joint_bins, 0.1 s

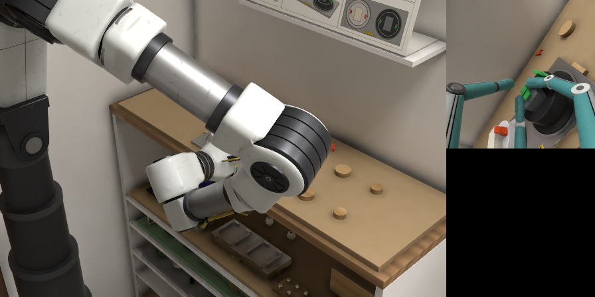R joints 44 59 -120 114 -61 -78 -51, 462 -204 945, 97 9 -23, -22 -2 -97, 21, tips 0 -17 199, 16 8 199, -15 7 199. Torso joints 498. Base. Camera -375 -1000 1688, 56 63 -55, 74 -67 -2

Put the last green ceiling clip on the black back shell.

128 128 128 128 128 128 128 19 128 128 128 128 128 128 128 128 128 128 128 128 128
